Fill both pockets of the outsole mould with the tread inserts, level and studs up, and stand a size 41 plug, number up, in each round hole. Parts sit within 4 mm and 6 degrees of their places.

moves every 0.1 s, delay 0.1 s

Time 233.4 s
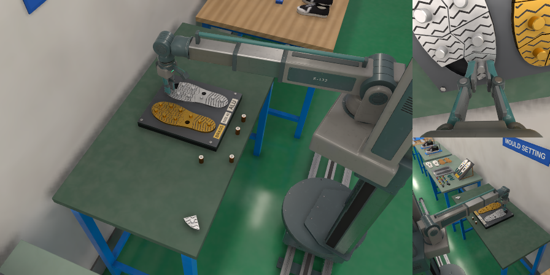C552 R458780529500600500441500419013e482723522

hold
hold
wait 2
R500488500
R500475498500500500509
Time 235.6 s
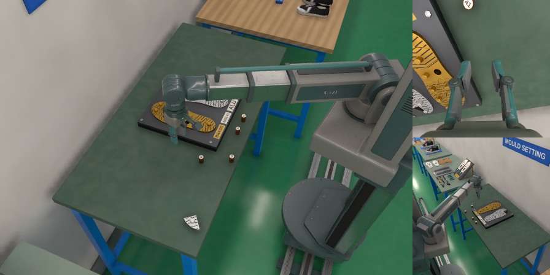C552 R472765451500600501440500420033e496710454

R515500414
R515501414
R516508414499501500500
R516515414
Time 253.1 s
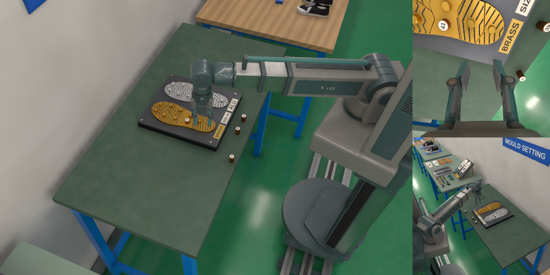C552 R495765469500600500600500493037e517710472

R555501448500498500500
R552503451
R544507458
R535510467
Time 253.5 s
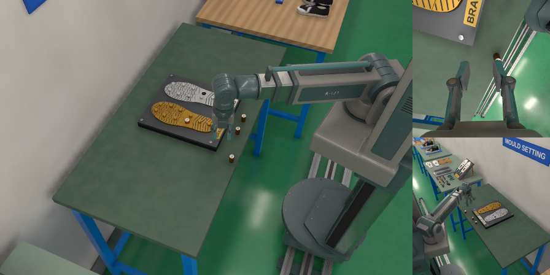C552 R511765453500600500600501495037e534710459

R522509480
R511505490
R504502496
hold
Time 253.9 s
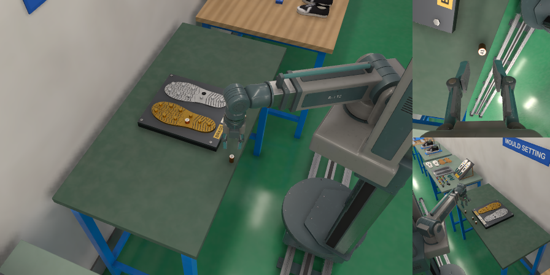C552 R519768446500600500600500495037e543713452

hold
hold
R500515500
R501530500
R501541500
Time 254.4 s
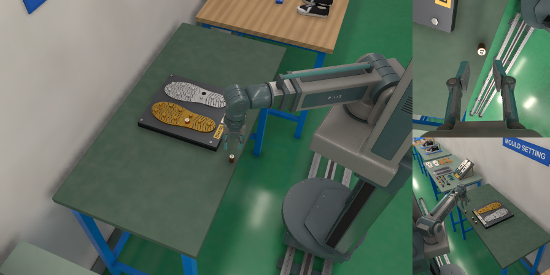C552 R519770446500600500600500495037e543713452

R501542500
R501535500
R501527500
R500517500
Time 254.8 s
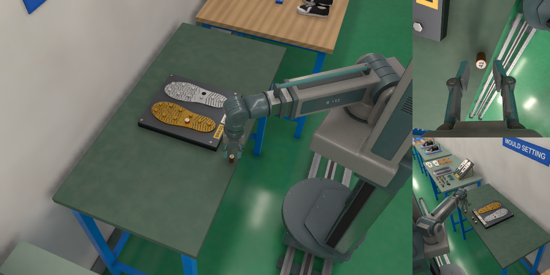C552 R519782446500600500600500495037e543723452

hold
hold
hold
hold
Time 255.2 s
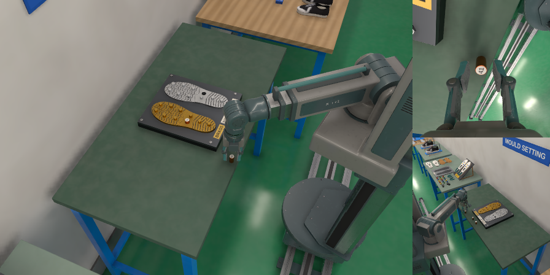C552 R519786446500600500600500495037e543727452

R500500500500500500463
hold
hold
hold
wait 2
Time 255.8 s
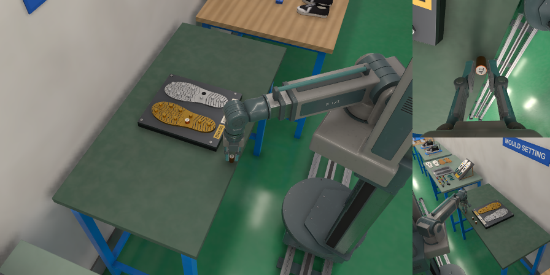C552 R519786446500600500600500495017e543727452

hold
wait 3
R500486500
R500472502
R497461510
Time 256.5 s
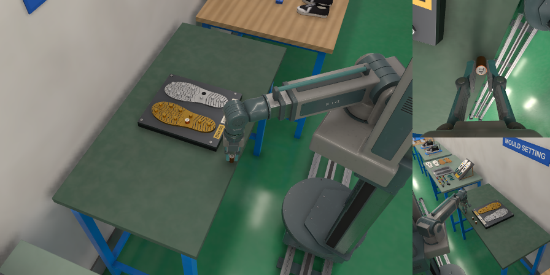C552 R519785446500600500600500495017e543726452

R493459522500501500500
R487463538500502500500
R483469552500503499500
R479478564500503500500
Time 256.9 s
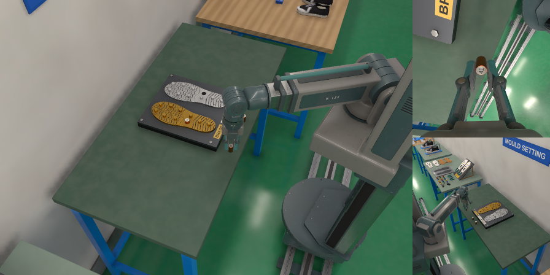C552 R517773451500600499600500494017e542717457

R477487570500503500500
R476494573501504500500
R476497575501504500500
R476499575501504500500
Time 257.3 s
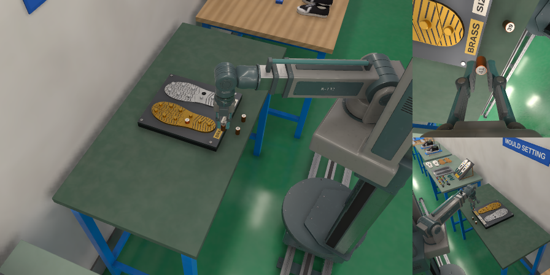C552 R510767472500600499600500491017e535712473

R476500575501504500500
R475501575501504500500
R475501575501504500500
R476504573
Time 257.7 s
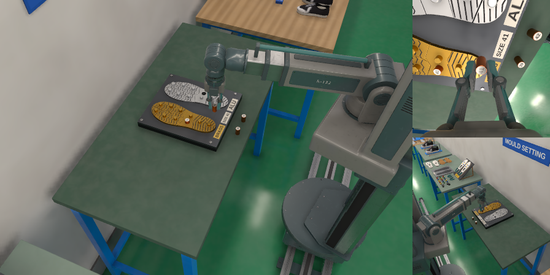C552 R503767496500600499599500486017e527712492

R478507569501503500500
R481511558501503500500
R485512546
R491509529
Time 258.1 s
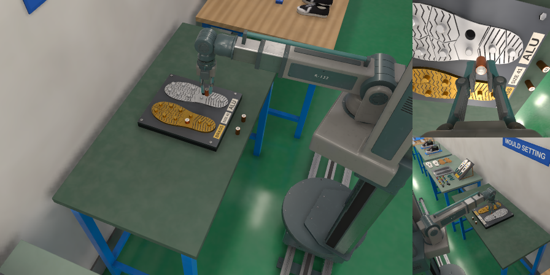C552 R496769517500600499598499483017e519713511

R495505515
hold
hold
hold
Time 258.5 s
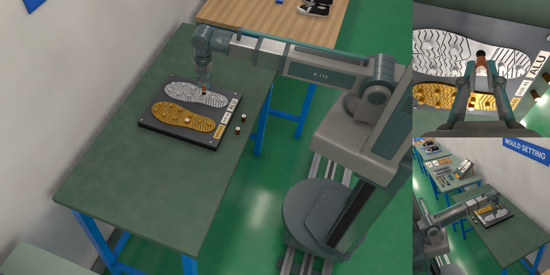C552 R493771525500600500598500482017e517715517

hold
R500507500
R500514500
R500518500
R500518500
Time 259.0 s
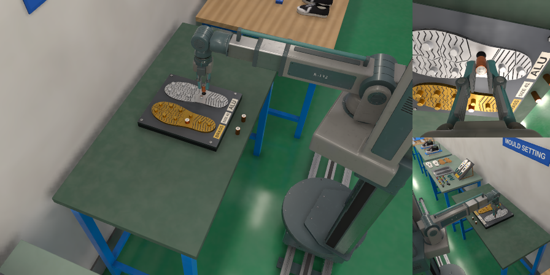C552 R493773525500600500598500482017e517717517

R500518500
R500517500
R500513500
hold
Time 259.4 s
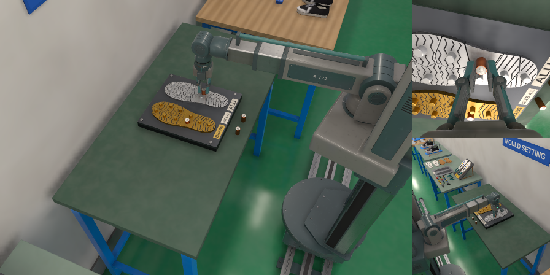C552 R493779525500600500598500482017e517721517

hold
hold
hold
R500500500500500500511
hold
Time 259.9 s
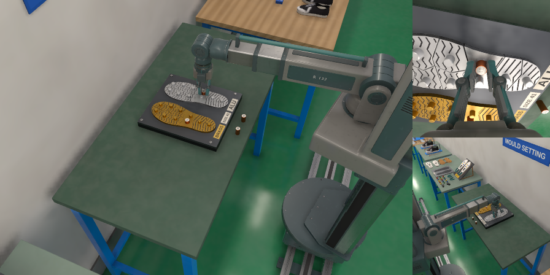C552 R493780525500600500598500482017e517723517

hold
hold
hold
hold
